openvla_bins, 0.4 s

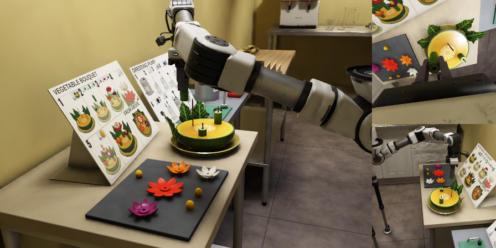R -8 -120 1135, 2 94 35, 39 -33 86, 25. Base. Camera 494, -2 -94 -34

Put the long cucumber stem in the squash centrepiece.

148 111 161 127 128 128 0 128 128 128
